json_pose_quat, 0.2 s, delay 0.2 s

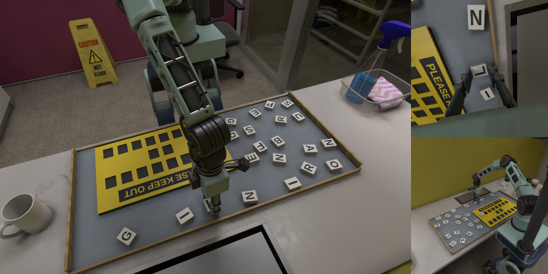R 622 -97 791, 0 0 -100, 100 5 0, 41. Base. Camera 904 -190 1400, -64 20 -74, 33 94 -4
{"arm": {"position": [0.622, -0.097, 0.791], "rotation": [0.001, 0.688, 0.726, -0.001], "gripper": 0.041}, "base": [0.000, 0.000, 0.000]}

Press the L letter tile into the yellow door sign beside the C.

{"arm": {"position": [0.616, -0.097, 0.829], "rotation": [0.003, 0.724, 0.689, 0.000], "gripper": 0.030}}
